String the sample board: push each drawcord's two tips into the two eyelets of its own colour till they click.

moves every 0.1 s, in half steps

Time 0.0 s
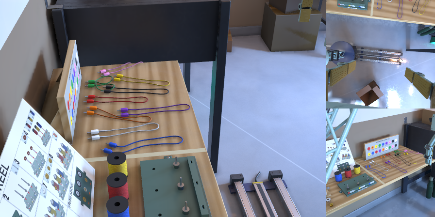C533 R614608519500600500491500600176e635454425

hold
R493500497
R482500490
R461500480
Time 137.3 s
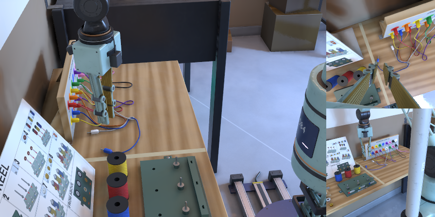C533 R457654478499600501535499594023e524472482

R506590480
R502580496
R500560500
R501534502498500501500
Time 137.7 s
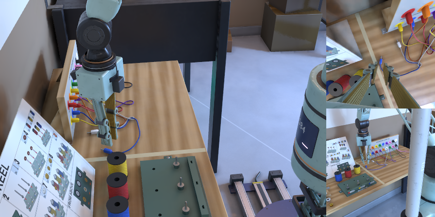C533 R458670476501600500536499593023e514482480

R500518500
R500506500
hold
hold
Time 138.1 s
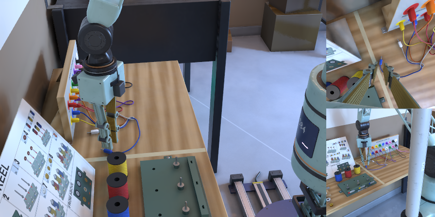C533 R458673476500600500536500593023e513484480

R500510500500502500500
R497522499500504500500
R497532499
R499532498
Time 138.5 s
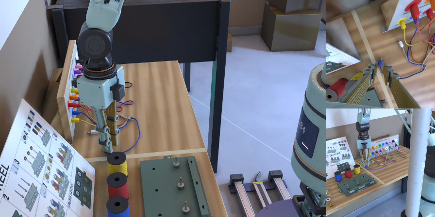C533 R458676476501600500537500593023e511486480

R500526500
R500516500
R500506500
hold
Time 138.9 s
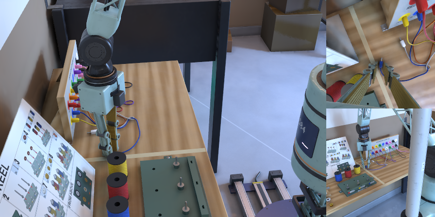C533 R458680476500600500537500593023e508489480

R500500500500500500478
hold
hold
hold
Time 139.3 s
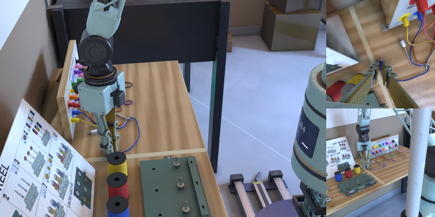C533 R458680476500600500537500593011e508489480

hold
hold
hold
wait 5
R500490500
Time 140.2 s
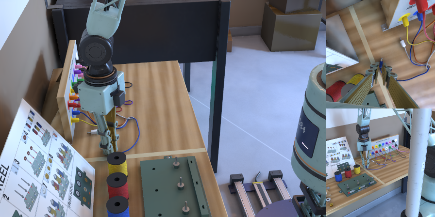C533 R458680476500600500537500593011e508489480

R500474500
R502448499
R501428502
R496410512
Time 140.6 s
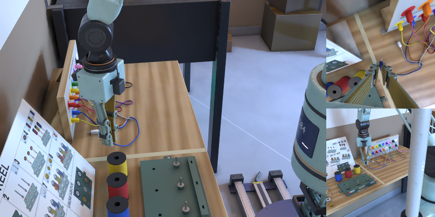C533 R458668476499600500537500593011e514482480

R488406526499498498500
R480424553501490497500
R471448580501482497500
R463468598501478497500
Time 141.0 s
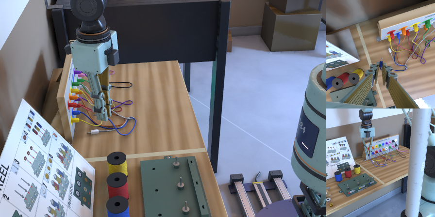C533 R454654486500600500531500595011e522473487

R464476604500478500500
R463482602501480502500
R463482605504480502500
R462482603503480501500
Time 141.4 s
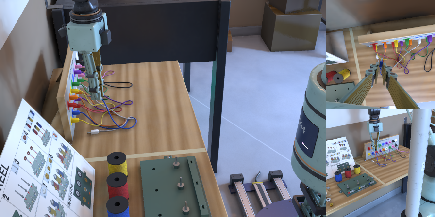C533 R445649510501600499514501599011e521475501

R464480604503478501500
R464480604504478502500
R463482602504480502500
R464484596504482502500
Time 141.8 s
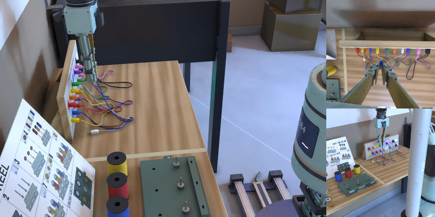C533 R438645531501600499499501600011e520477513

R467488590503482501500
R472500575504484502500
R475516557504488502500
R482536531
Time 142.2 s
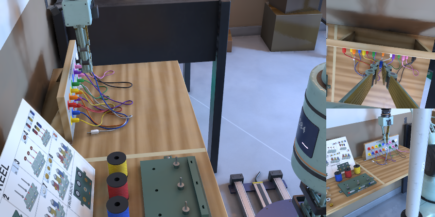C533 R432646545501600499488501599011e518483522

R487544513
R488540500
R486526497
R483510496
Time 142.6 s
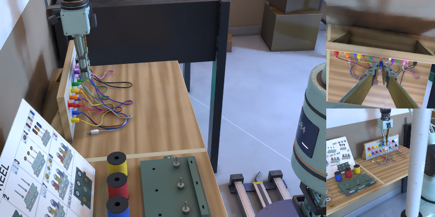C533 R429653546500600500489500599011e513488523

R480504499
R482502497
R483502496
hold
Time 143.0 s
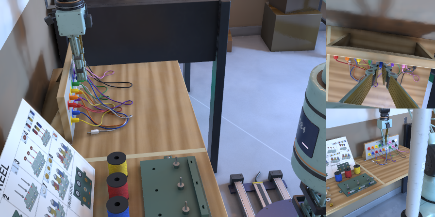C533 R427653545501600500489500599011e511490523

R493502500
hold
hold
R493500500
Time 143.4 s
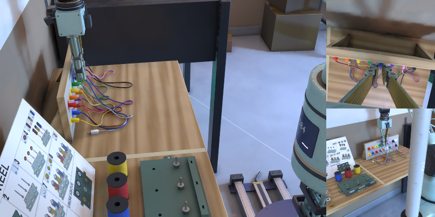C533 R426653545500600500488500599011e511490523

R487500499
R482500497
R482500497
R483500499
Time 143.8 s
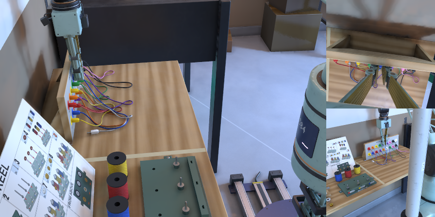C533 R424653545502600500489500599011e510492522

hold
hold
hold
R494500499
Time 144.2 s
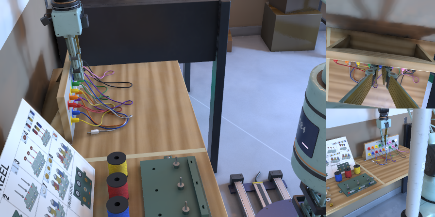C533 R424653545502600500488500599011e510492522

R497500499500500504510
R497500499499500503508
hold
hold
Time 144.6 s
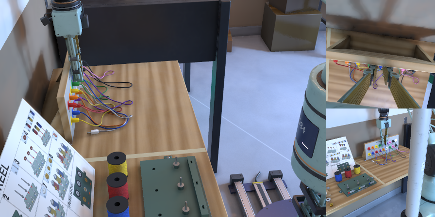C533 R423653545501600500488500599019e510492522

R503500501
R507494500
R514484496500498500503
R524478475
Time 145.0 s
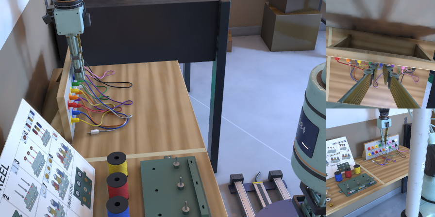C533 R426651544500600500488500599020e511490522

R531480452500496500500
R538490426500494500500
R538494411500492500500
R539498401499492498500
